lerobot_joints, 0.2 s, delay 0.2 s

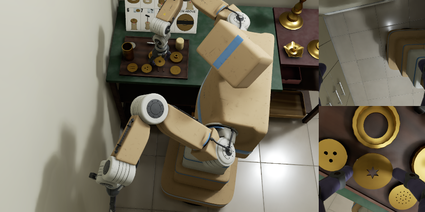R joints 97 37 -122 111 -65 -10 -57, 360 -303 62, 7 -9 -99, -78 -62 0, 54, tips 0 -35 146, 0 36 147. L joints 127 -12 104 105 75 33 -93, 344 442 294, 0 0 -100, 0 -100 0, 126, tips 0 75 146, 0 -74 147. Torso joints 587. Base. Camera 141 619 1432, 10 -43 -90, -98 -22 -1
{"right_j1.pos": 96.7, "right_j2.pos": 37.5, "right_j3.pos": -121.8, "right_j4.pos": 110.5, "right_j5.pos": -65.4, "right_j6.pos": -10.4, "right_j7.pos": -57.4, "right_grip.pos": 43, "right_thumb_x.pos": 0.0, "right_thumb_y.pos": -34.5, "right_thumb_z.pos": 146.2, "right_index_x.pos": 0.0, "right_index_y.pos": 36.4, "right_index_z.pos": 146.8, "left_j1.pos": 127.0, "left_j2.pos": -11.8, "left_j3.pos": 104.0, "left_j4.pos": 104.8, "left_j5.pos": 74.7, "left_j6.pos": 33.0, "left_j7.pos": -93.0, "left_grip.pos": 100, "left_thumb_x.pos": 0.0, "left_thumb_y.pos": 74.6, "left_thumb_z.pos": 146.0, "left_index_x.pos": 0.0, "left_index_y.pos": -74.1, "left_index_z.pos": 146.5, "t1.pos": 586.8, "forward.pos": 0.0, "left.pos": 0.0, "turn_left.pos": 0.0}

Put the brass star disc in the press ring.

{"right_j1.pos": 97.8, "right_j2.pos": 31.6, "right_j3.pos": -125.4, "right_j4.pos": 112.7, "right_j5.pos": -73.3, "right_j6.pos": -22.6, "right_j7.pos": -47.1, "right_grip.pos": 32, "right_thumb_x.pos": 0.0, "right_thumb_y.pos": -31.4, "right_thumb_z.pos": 146.1, "right_index_x.pos": 0.0, "right_index_y.pos": 32.4, "right_index_z.pos": 146.5, "left_j1.pos": 127.0, "left_j2.pos": -11.8, "left_j3.pos": 104.0, "left_j4.pos": 104.8, "left_j5.pos": 74.7, "left_j6.pos": 33.0, "left_j7.pos": -93.0, "left_grip.pos": 100, "left_thumb_x.pos": 0.0, "left_thumb_y.pos": 74.6, "left_thumb_z.pos": 146.0, "left_index_x.pos": 0.0, "left_index_y.pos": -74.1, "left_index_z.pos": 146.5, "t1.pos": 586.8, "forward.pos": 0.0, "left.pos": 0.0, "turn_left.pos": 0.0}
